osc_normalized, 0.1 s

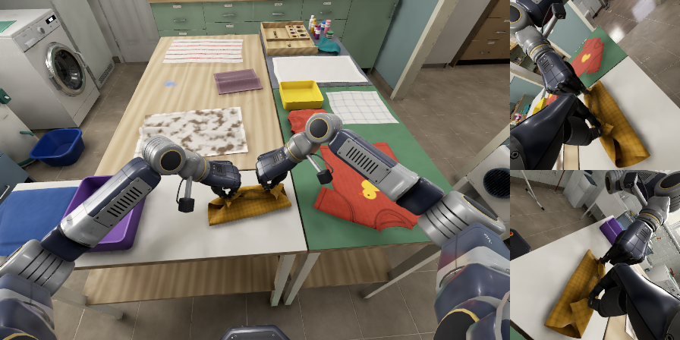R 503 -65 80, 15 3 -99, -18 98 0, 0, tips 13 39 125, 17 52 126, 7 45 63, -10 43 56, -22 42 51. L 480 53 81, 15 3 -99, -19 98 0, 0, tips 15 -39 125, 16 -53 126, 6 -45 63, -10 -43 56, -22 -42 51. Base. Camera 112 -4 620, 64 -3 -76, -5 -100 0

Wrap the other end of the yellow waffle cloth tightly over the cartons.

[-0.027, -0.006, -0.044, 0.000, 0.000, 0.000, 1.00, 0.000, 0.000, 0.000, 0.000, 0.000, 0.000, 0.000, 0.000, 0.000, 0.000, 0.000, 0.000, 0.000, 0.000, 0.000, -0.027, -0.007, -0.043, 0.000, 0.000, 0.000, 1.00, 0.000, 0.000, 0.000, 0.000, 0.000, 0.000, 0.000, 0.000, 0.000, 0.000, 0.000, 0.000, 0.000, 0.000, 0.000, 0.000, 0.000, 0.000]
